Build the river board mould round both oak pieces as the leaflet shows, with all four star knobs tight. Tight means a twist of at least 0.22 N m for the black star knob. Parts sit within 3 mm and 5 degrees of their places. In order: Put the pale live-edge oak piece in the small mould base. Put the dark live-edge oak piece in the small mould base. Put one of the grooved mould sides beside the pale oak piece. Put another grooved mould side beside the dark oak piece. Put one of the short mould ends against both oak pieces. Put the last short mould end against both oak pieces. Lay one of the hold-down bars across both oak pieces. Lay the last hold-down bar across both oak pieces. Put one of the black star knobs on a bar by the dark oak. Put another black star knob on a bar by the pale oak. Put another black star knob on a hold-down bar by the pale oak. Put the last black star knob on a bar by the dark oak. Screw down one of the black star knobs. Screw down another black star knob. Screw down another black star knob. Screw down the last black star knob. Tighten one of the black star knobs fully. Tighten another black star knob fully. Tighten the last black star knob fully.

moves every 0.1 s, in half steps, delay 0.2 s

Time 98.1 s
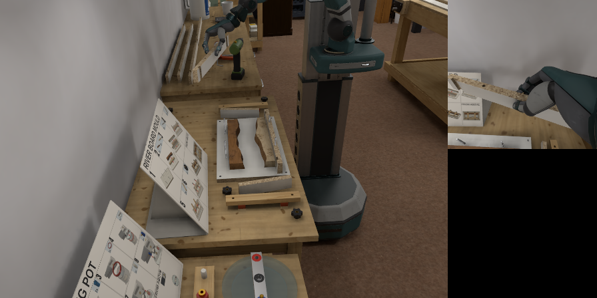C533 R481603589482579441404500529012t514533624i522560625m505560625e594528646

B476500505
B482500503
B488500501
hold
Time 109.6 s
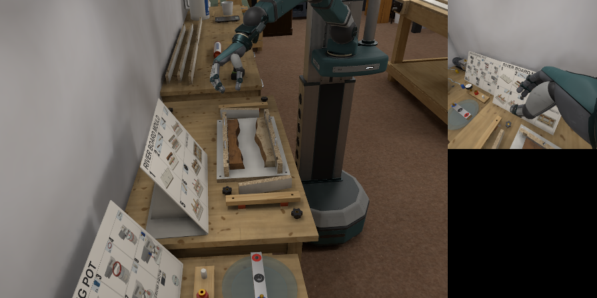C533 R496601488509580441401500485031t516524625i523569625m506570626e580553591

B559500500
B562500501
B564500501
B566500501
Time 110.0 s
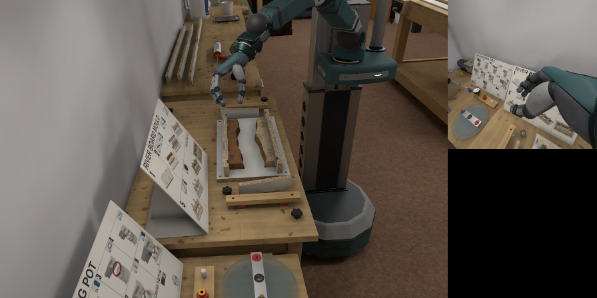C533 R497601463509580441401500485031t516524625i523569625m506570626e581553566

B569500500
B571500500
B573500500
B574500501
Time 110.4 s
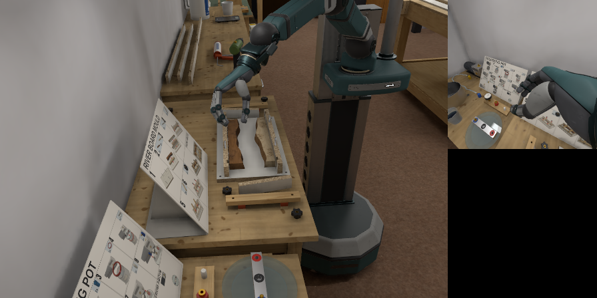C533 R498601434509580441401500485031t516524625i523569625m506570626e582553536

B576500501
B576500501
B576500500
B576500500
